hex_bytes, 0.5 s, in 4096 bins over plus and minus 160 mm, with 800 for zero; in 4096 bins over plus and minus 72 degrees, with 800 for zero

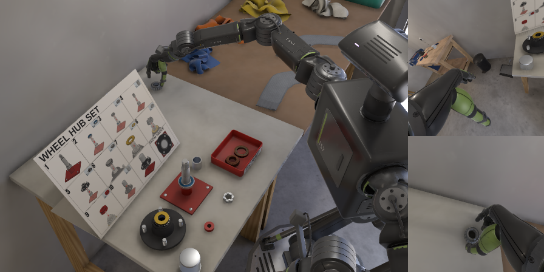R -189 947 1217, -22 95 -23, -70 1 71, 39, tips 15 9 124, 15 84 126, 7 43 74, -9 40 66, -21 39 59. L 97 764 271, 0 100 0, 99 0 16, 96, tips 15 12 123, 21 -106 124, 4 -106 125, -13 -107 122, -28 -104 102. Base. Camera 989, 0 72 69, 100 0 0

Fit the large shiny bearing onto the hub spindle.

8047F37F980080080096B800800800800800800800800800800800800800800800800800800800800800000800800800800800800800800800800800800800800800800800800
